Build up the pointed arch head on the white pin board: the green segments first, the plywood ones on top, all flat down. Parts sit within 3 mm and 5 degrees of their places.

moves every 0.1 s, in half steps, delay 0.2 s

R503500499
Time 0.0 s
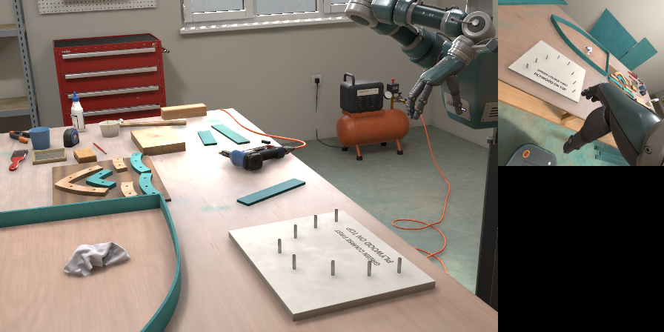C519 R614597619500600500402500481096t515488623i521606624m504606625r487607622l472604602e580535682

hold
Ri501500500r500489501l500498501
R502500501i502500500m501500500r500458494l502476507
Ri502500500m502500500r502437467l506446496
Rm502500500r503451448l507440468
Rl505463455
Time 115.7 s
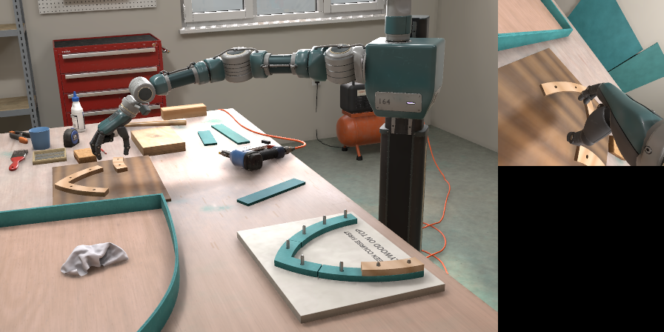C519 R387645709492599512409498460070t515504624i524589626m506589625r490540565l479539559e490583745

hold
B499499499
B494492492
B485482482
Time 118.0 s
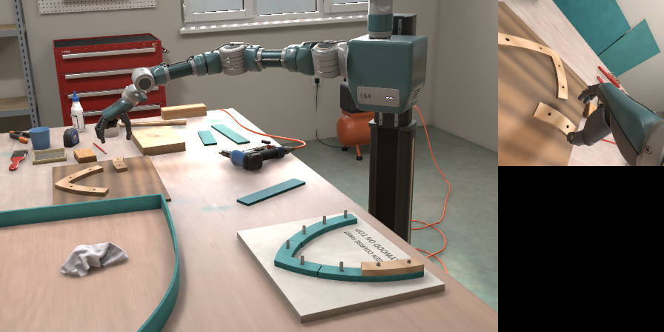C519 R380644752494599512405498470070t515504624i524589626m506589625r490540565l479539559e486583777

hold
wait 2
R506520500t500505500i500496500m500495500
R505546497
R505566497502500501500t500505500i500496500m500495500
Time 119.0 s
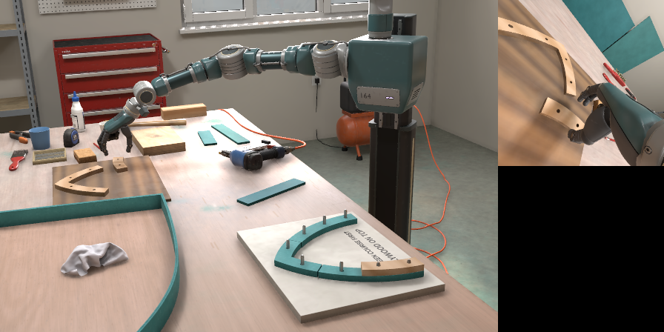C519 R381658752494599513405498470059t515510624i524584626m506583626r490540565l479539559e485586774

R506526500t500504500i500495500m500495500
R505514497t500504500i500495500m500494500
Rt500504500i500494500m500494500
Rt500504500i500494500m500494500
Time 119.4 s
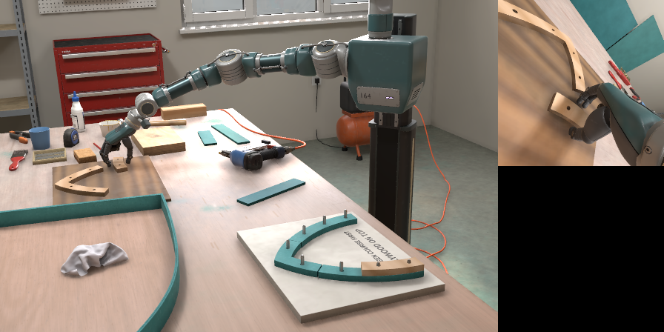C519 R381667752493599513405497469048t515515624i524578626m506577626r490540565l479539559e484589770

Rt500505500i500494500m500494500
Rt500505500i500494500m500494500
Rt500505500i500494500m500494500
Rt501502500i500493500m500499500
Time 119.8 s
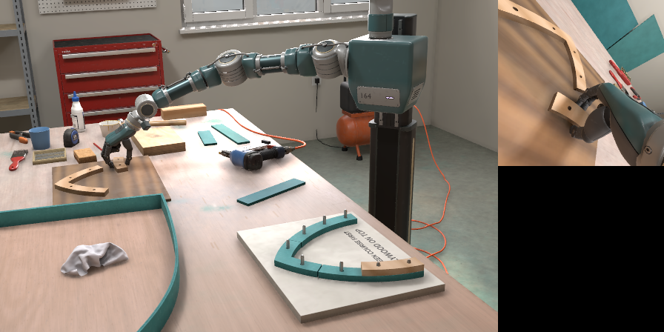C519 R381667752493599513405497469039t515517625i524572626m506570626r490540565l479539559e484590770

Rt501501499i500493499m500500499
Rt501511498i499495498m500494497r500501500
Rt502522495i498492497m500490496r500501498l500500498
Rt503530492i498488496m499487495r500500497
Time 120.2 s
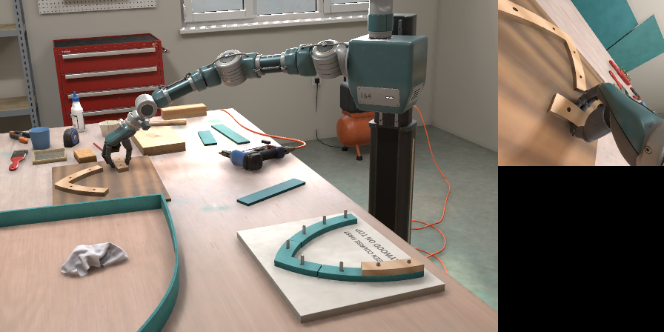C519 R381667752493599513405497469033t515517625i524565626m506567626r490540565l479539559e484590770

Rr500500497l501500497
R506486500r500500497
R506460500r500500497l501501498
R506430500r500500497l500500498
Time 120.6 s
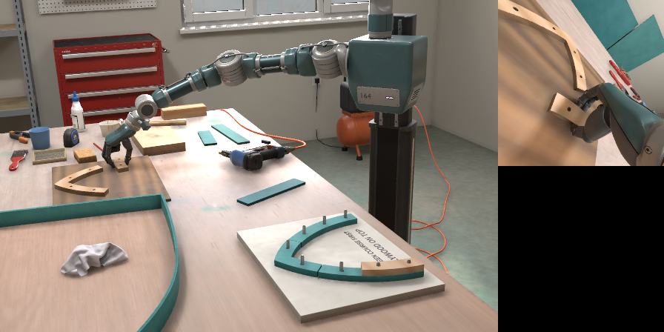C519 R381667752493599513405497469030t515520624i524565625m506565625r490540562l479539557e484590770

R508406500
R519400491498504499500t502527493r500501497l500500498
R539410472499508498500
R559434452501512498500l500501498
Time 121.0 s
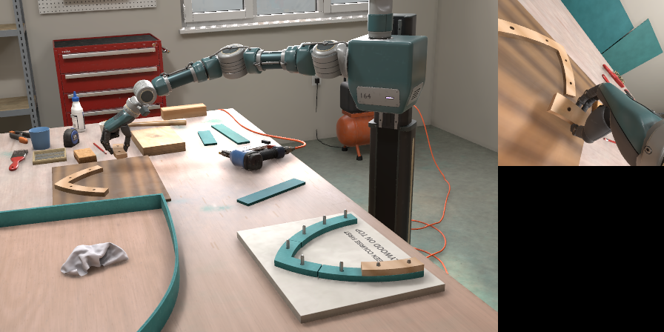C519 R381655751493599513405497469030t515520624i524565625m506565625r490540560l479539555e486585775

R576466438500516500500r499501498l500501498
R584488430500518500500
R587500427498518499500
R587502427499520498500r500502499l500501499
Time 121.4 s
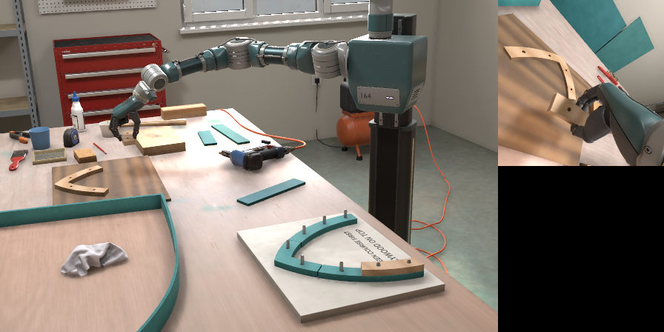C519 R391640743494599514403497477030t514520624i524565625m506565625r490541557l479540552e491580784

R589502427499520498500
R587500427501520498500
R587500429501520498500
R587502427499520498500
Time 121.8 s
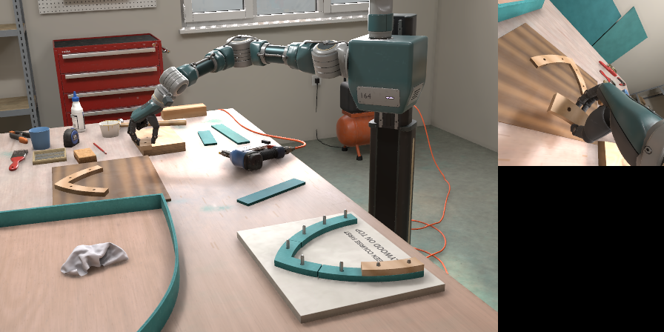C519 R412640726496599515400497493030t514520624i524565625m506565625r490543555l478542551e492578787

R587502427499518498500
R587500427501518498500
R587500429501520498500
R587500429501520498500e471518442
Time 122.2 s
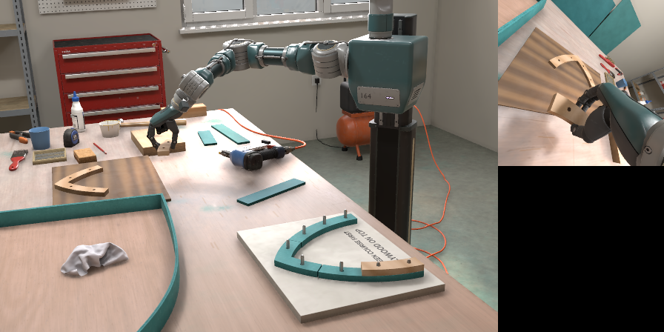C519 R428640713498599515400497506030t514520624i524565625m506565625r490543555l478542551e489581782

R587500429501520498500e471516434
R587500429501520498500e473518426
R587500429501518498500e475518418
R584500430501518498500
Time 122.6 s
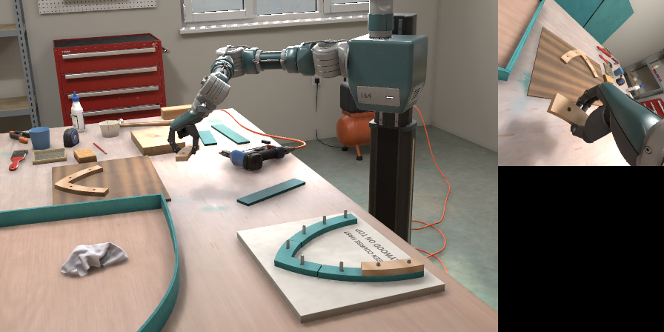C519 R448640696501599515402497522030t514520624i524565625m506565625r490543555l478542551e483584769

R581500433501518498500
R581502433501518498500e486490411
R584502432501520498500e488458401
R584498430501520498500e495442393
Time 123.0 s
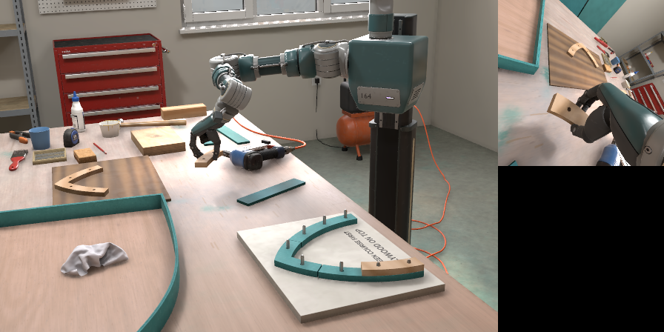C519 R466640682504599515406498535030t514520624i524565625m506565625r490543555l478542551e479589752

R586498431501520498500
R586498431500520500500
R586500431501520498500
R584498430499520498500e533448391
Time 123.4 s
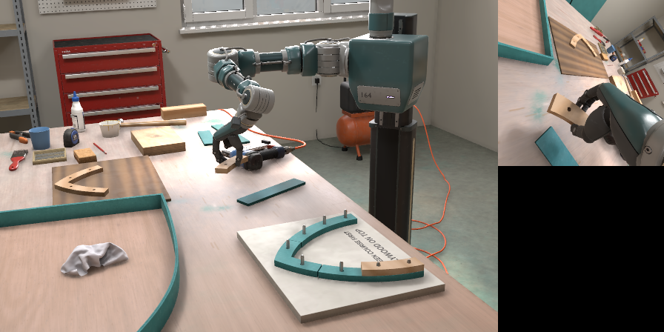C519 R481640669505599515411498546030t514520624i524565625m506565625r490543555l478542551e478580729

R586498431499520498500e543442392
R586496431500520500500e553446394
R586498431500520500500e562454397
R585498428500520500500e571454404
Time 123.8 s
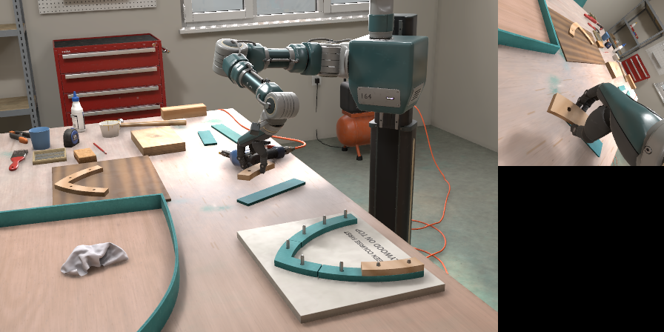C519 R501640652508599515420498560030t514520624i524565625m506565625r490543555l478542551e484571706

R585498428499520498500e580458408
R584496430499520498500e580478415
R584498430500520500500e573506427
R584498430500518500500e571524431
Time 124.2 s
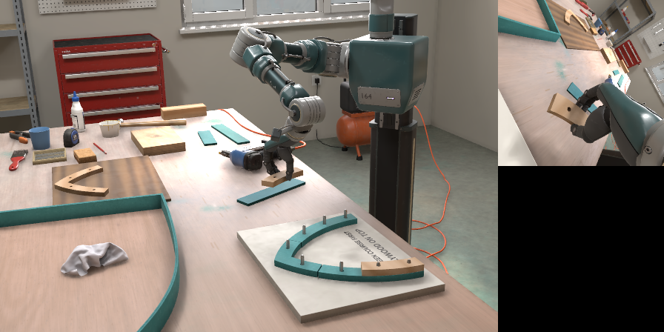C519 R519640637510599513430498571030t514520624i524565625m506565625r490543555l478542551e500561684

R584500430500518500500e577530434
R584502430498518499500e577538441
R583512434498518499500e573562446
R570524445500516500500e564584458
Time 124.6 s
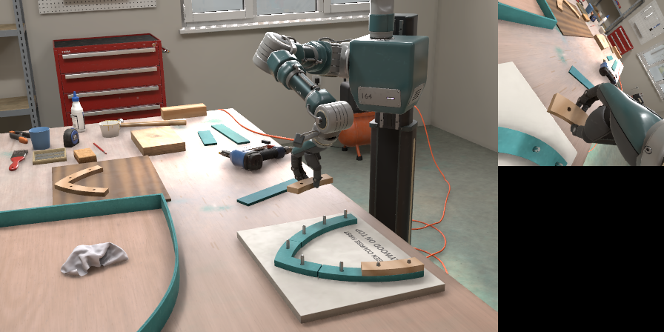C519 R535640624512599513439497579030t514520624i524565625m506565625r490543555l478542551e516564669

R542540468500510500500e543576473
R518544488e520552487
R504526499
hold
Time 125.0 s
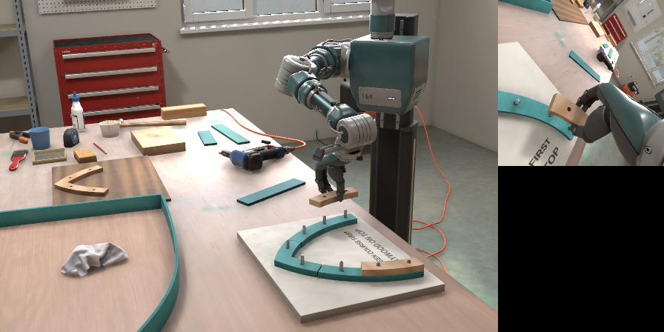C519 R550646613514598512448497585030t514520624i524565625m506565625r490543555l478542551e529578660

hold
hold
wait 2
R498500501
hold
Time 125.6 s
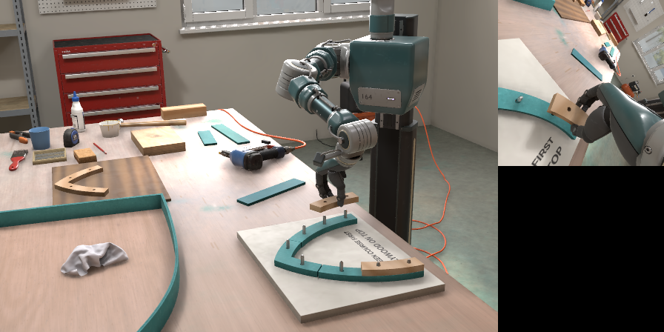C519 R550648613514598511448498585030t514520624i524565625m506565625r490543555l478542551e529581660

hold
R501500502
Rt501527493i498487496m500487495
hold
R502508501501500502500
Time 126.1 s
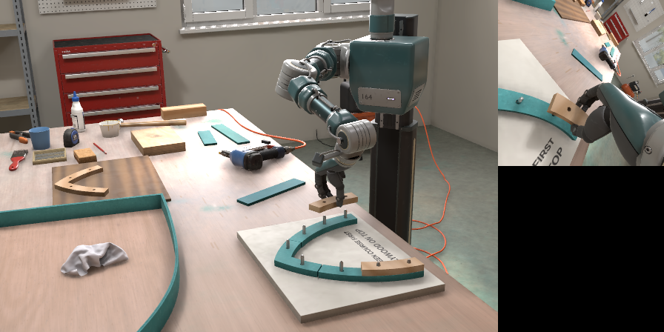C519 R549649613514598511448498585030t514520624i524565625m506565625r490543555l478542551e529581660

R501524496503498503500
R503534497
R502532499501498502500
R499530502e509534498
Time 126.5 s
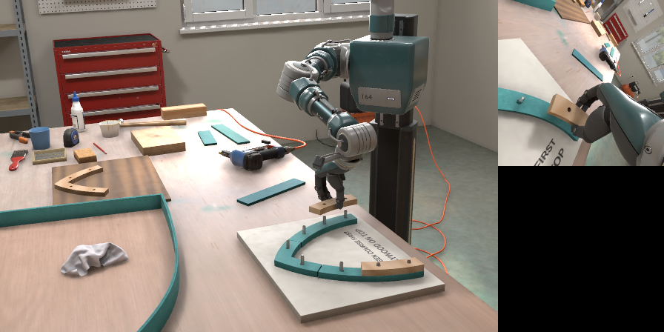C519 R549650612513599512448497585030t513520624i524565625m506565625r490543555l478542551e531583659

R501532502e505542504
R501526502
R501512502
hold
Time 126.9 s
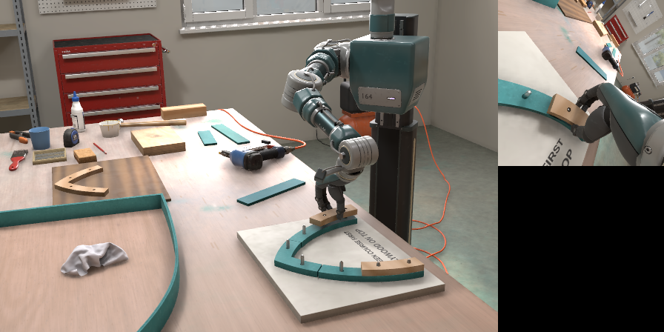C519 R549658612512598513447495585030t513520624i524565625m506565625r490543555l478542551e533590659

hold
Rt502519496i498491497m500491497
Rt501506499i500497499m500497499
Rt500499500i500501500m500501500
Rt500499500i500501500
Rt500499500i500502500m500502500
Rt500498500i500503500m500502500
Rt500495500i500508500m500508500r500499502l500499501
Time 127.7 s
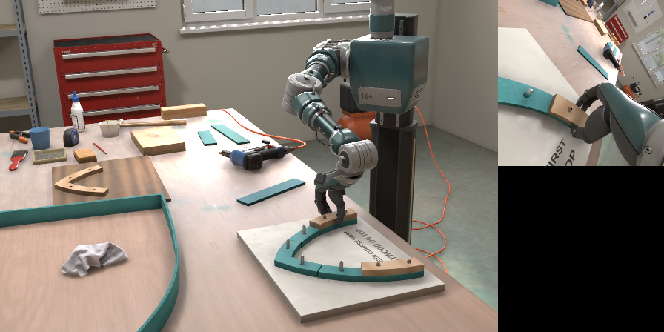C519 R549660612512598513447495585034t513517624i524566625m506567625r490543555l478542551e533591659

Rt501496500i500509500m500509500r500498504l500499504
Rt501500500r500497505l500499503
Rt501503500r500499506l501499505
Rr500499503
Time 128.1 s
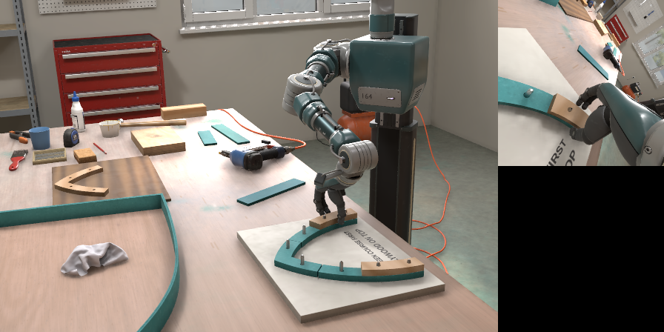C519 R549660612512598513447495585047t514513624i524575625m506575625r490542558l478541553e533591659

Rt501502500r500500502l500500503
Rr500500502l500500502
Rr500500502
Rt500501500r500500502
R501494502r500500502l501500501
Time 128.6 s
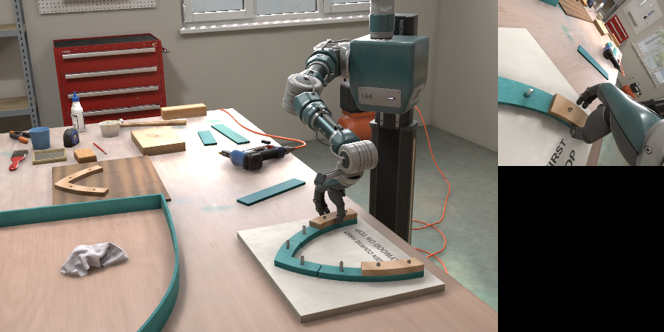C519 R549660612512598513447495585045t515517624i524577625m506577625r490540564l478540558e533591659

R501470504e494476500
R491446510500498500500l500499501e481452503
R461444527499492502500e449448519
R431458545499486504500
R413472557499484504500
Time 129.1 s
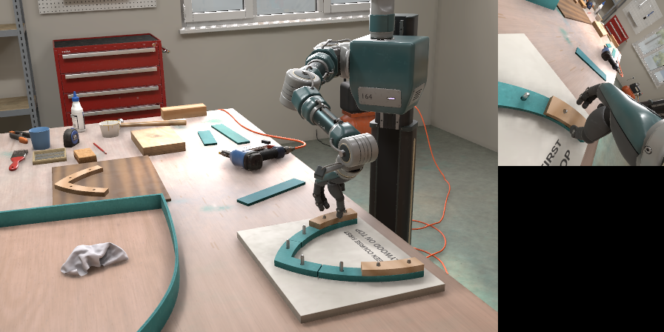C519 R549656612511599513447495585044t515517624i524577625m506577625r490540566l479540559e531586660

R410482560501484504500e438422543
R410486560501484504500e449420542
R408484559501482504500e442448552
R408488559503482505500e438474559
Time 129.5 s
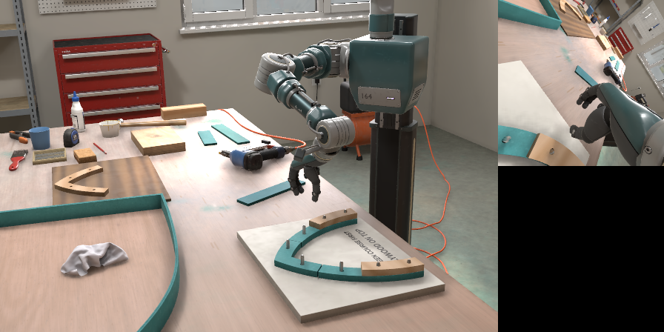C519 R531648623507599513438494578044t515517624i524577625m506577625r490540566l478539560e514574669

R408486559500482506500e443472561
R410486560500482506500e447474564
R413486559500482506500e449476569
R411486558500484506500e453482570
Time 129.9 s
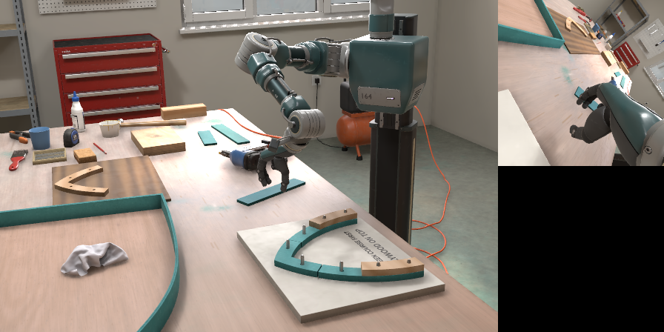C519 R510645635502599513428492569044t515517624i524577625m506577625r490540566l478539560e502564681

R411486558500482506500e453490578
R411488558500482506500
R410488560500482506500
R411486558500482506500
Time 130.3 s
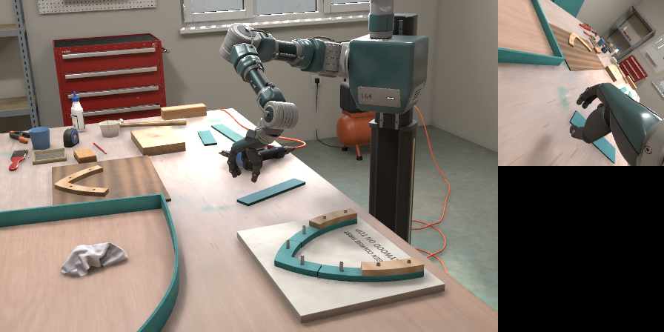C519 R493642646497599513421489561044t515517624i524577625m506577625r490540566l478539560e491560697

R411486558498482506500
R411486558498484506500e472508594
R411488558500484506500e472528598
R409488557500482508500e476542599
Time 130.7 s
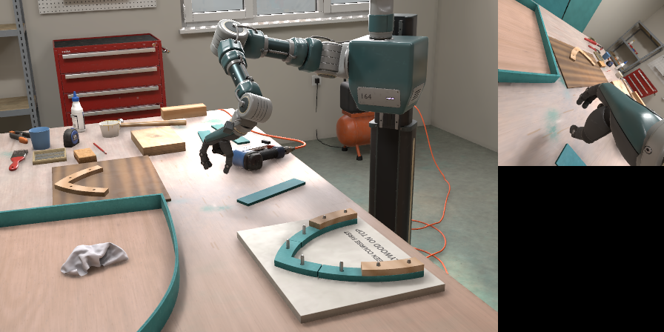C519 R470639659491599512414486548044t515517624i524577625m506577625r490540566l478539560e483559716

R408488559500482508500e483542603
R410486560500482508500e491542597
R410486560500482508500e499540593
R409486557498482508500
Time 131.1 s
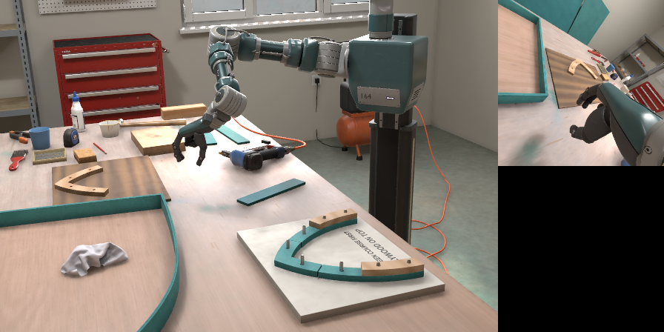C519 R450637671485598510409483537044t515517624i524577625m506577625r490540566l478539560e479566737

R409486557498482506500
R411484558500482506500
R411486558500482506500
R409486557498482508500
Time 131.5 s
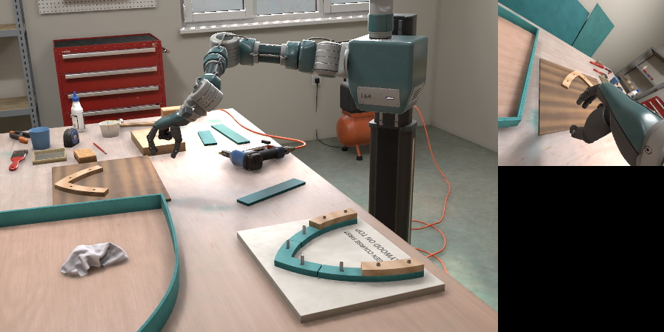C519 R432635682481598507406479526044t515517624i524577625m506577625r490540566l478539560e479572755

R408486559498484508500
R408486559498484508500
R409486557500482508500
R409486557500482506500
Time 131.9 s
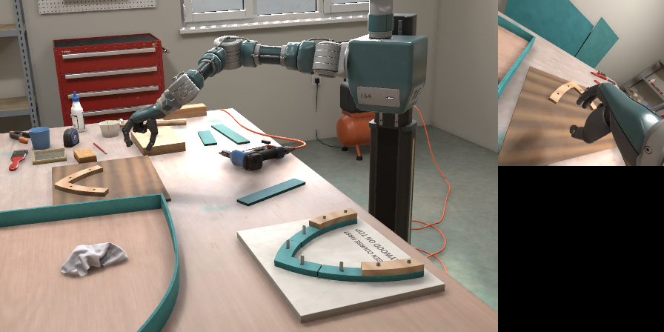C519 R409631696475597504404475513044t515517624i524577625m506577625r490540566l478539560e482576766

R411484558498482506500
R411484558498482508500
R414486555498484508500
R432488543498488506500
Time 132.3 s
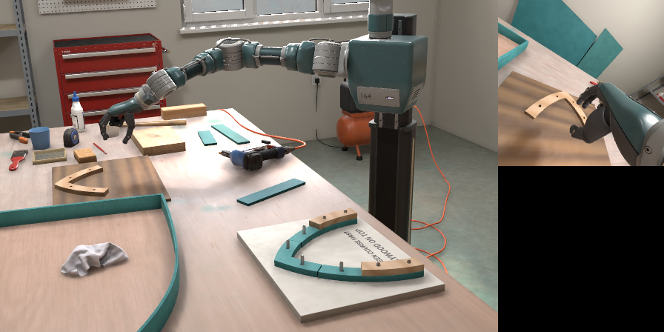C519 R389629708472596501404472500044t515517624i524577625m506577625r490540566l478539560e483578770

R453488528499492504500
R478490512499494504500
R495494503
hold
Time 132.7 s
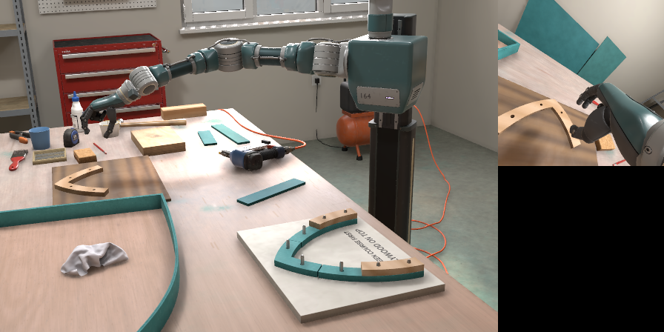C519 R374627717469595498405469492044t515517624i524577625m506577625r490540566l478539560e482578767

hold
hold
hold
R507498498
R509496498
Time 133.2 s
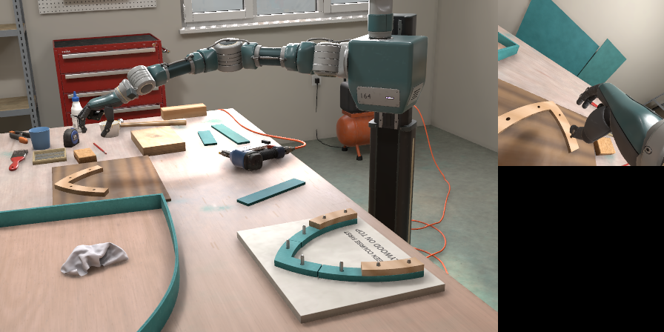C519 R372627718468595497406468490044t515517624i524577625m506577625r490540566l478539560e482578767

hold
hold
hold
Rt510508500i497510500m498508500r500498502l502499502
Rt510510501i497508500m498511501r499501506l501501505
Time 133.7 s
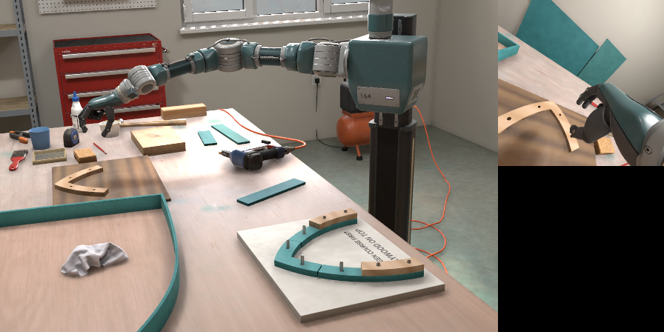C519 R372626718468595497406468490044t515517624i524577625m506577625r490540566l478539560e482578767

Rt510510501i498511500m499511501r499501506l499500505
Rt508510500i500511499m500511500r498501506l499501505
Rt508512499i501511499m500511500r499502506l499501505
Rt507509499i501511499m500511500r499502506l499501505
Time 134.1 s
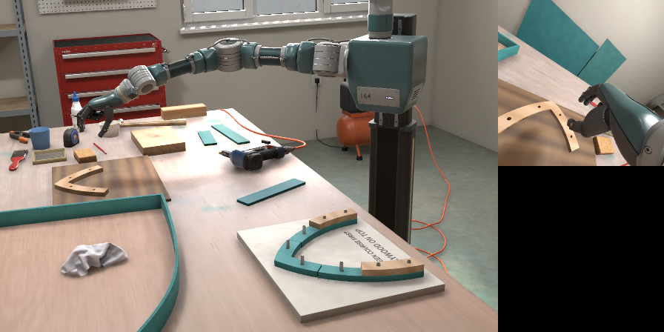C519 R372626718468595497406468490046t526527625i521588626m505588626r489541572l478539565e482578767

Rt506505499i501511498m500511499r500502506l499502505
Rt505501499i501511497m500511498r500503506l499502505
Rt505500499i501511497m500511498r500503506l500502505
Rt504500499i501511496m500510498r500503506l500503505
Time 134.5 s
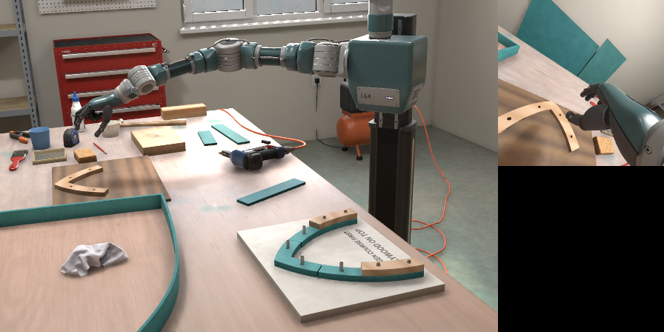C519 R372626718468595497406468490050t535537624i522603624m505603626r488543580l477540571e482578767

Rt504501499i501510495m500508498r500504506l500503505
Rt504501499i501510495m500506499r500504506l500503505
R504500501i501510495r500505506l500504505
R504508501t503500499i501510494m500503500r500505505l500504505e498504491
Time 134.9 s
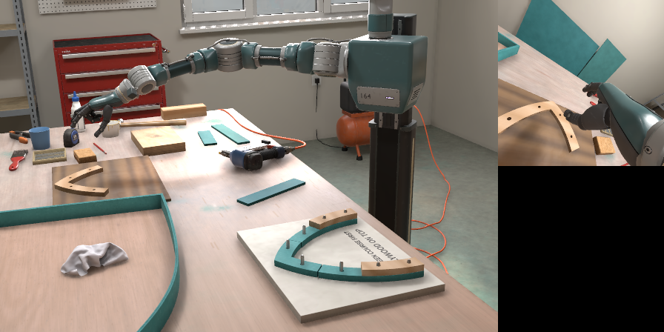C519 R372626718468595497406468490063t540538623i524616618m504615623r488547588l477544578e482578767

R504520499t503500499i501509494m500503500r500505505l500504504e498516493
R504534499i501507494r500506505l500505504e498530493
R506544502t502500500i501507494r500506505l500505504e498536493
R504542501t502500500i501507494r500506505l500505504e498538493
